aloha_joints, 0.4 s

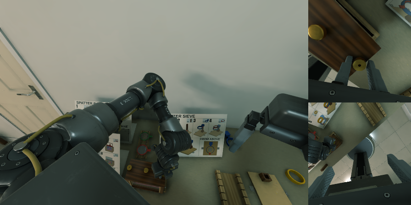R joints 142 16 -86 125 -70 50 -149, 309 -74 567, 0 0 -100, 0 -100 0, 110. L joints 86 10 -121 131 -68 -24 -95, 311 127 143, 0 0 -100, 84 -55 0, 31. Torso joints 874. Base. Head 36 40. Camera 119 49 779, 62 44 -65, 58 -81 0
[1.493, 0.174, -2.110, 2.294, -1.188, -0.416, -1.663, 0.28, 2.470, 0.274, -1.493, 2.182, -1.222, 0.873, -2.602, 1.00, 0.874, 0.000, 0.000, 0.000, 0.620, 0.701]

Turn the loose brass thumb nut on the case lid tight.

[1.498, 0.174, -2.107, 2.298, -1.190, -0.411, -1.666, 0.38, 2.470, 0.275, -1.492, 2.182, -1.222, 0.873, -2.602, 1.00, 0.874, 0.000, 0.000, 0.000, 0.619, 0.701]
